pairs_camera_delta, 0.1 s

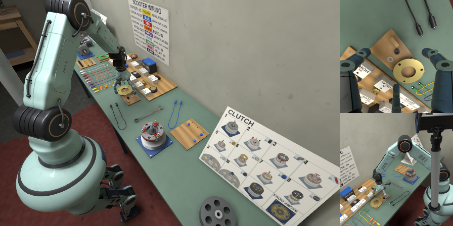R -289 -161 1056, 2 69 72, -83 -40 40, 123, tips 0 -70 147, 60 35 147, -60 35 146. Base. Camera 736, -2 -68 -73

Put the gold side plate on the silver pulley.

position x=-22 y=-18 z=+36 rotation rx=+0.6 ry=-3.5 rz=-3.2 grip=+1 thumb thumb_x=+0 thumb_y=+0 thumb_z=+0 index index_x=+0 index_y=+0 index_z=+0 middle middle_x=+0 middle_y=+0 middle_z=+0 | base forward=+0 left=+0 turn_left=+0.0
